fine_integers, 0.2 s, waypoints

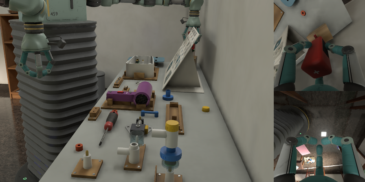R 404 -280 149, 0 0 -100, 16 -99 0, 13, tips 0 -15 133, 13 7 132, -13 8 133. L 308 764 168, 0 -2 -100, -43 90 -2, 41, tips 0 26 145, 28 -16 146, -24 -14 145. Base. Camera 1286 -687 396, -67 67 -31, 70 71 1
40357,-27958,14937,31319,2444,6,1339,0,-1473,13260,1260,712,13206,-1268,778,13271,30841,76352,16783,6893,-30576,325,4083,0,2557,14488,2778,-1591,14553,-2366,-1431,14534,0,0,0

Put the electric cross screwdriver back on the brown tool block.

40373,-27952,14931,31319,2446,10,1319,0,-1414,13248,1246,713,13211,-1274,791,13265,30839,76323,16911,6886,-30572,351,3493,0,3658,14489,2528,-1591,14303,-2516,-1731,14434,-1,12,-1
